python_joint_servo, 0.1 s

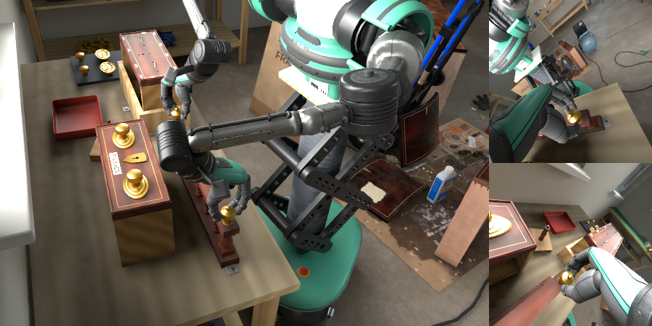R joints 120 14 -115 103 94 -101 157, 441 -63 141, 0 0 -100, 26 -97 0, 21, tips 14 26 125, 24 63 126, 6 61 125, -10 40 64, -21 39 58. L joints 105 37 -107 61 119 -114 -149, 505 280 139, 0 0 -100, 100 9 0, 26, tips 15 -21 124, 24 -63 126, 6 -60 125, -10 -40 66, -22 -39 59. Torso joints 235. Camera 838 775 773, -45 -61 -65, -83 55 6
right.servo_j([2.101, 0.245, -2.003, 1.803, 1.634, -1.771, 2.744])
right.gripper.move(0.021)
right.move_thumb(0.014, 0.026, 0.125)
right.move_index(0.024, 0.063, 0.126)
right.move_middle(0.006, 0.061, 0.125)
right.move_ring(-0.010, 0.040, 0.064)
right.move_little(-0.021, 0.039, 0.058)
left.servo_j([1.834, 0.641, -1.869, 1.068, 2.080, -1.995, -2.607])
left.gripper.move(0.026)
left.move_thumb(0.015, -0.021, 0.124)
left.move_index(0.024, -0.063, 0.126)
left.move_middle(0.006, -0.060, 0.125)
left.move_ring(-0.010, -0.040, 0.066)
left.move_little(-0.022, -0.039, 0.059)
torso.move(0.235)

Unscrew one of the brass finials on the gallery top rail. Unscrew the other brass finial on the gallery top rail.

right.servo_j([2.131, 0.293, -2.023, 1.918, 1.499, -1.679, 2.555])
right.gripper.move(0.006)
right.move_thumb(0.017, 0.043, 0.120)
right.move_index(0.022, 0.052, 0.123)
right.move_middle(0.006, 0.053, 0.122)
right.move_ring(-0.010, 0.040, 0.061)
right.move_little(-0.020, 0.040, 0.055)
left.servo_j([1.811, 0.695, -1.838, 1.054, 2.172, -1.922, -2.388])
left.gripper.move(0.009)
left.move_thumb(0.016, -0.030, 0.123)
left.move_index(0.023, -0.058, 0.125)
left.move_middle(0.006, -0.058, 0.124)
left.move_little(-0.021, -0.040, 0.058)
torso.move(0.237)
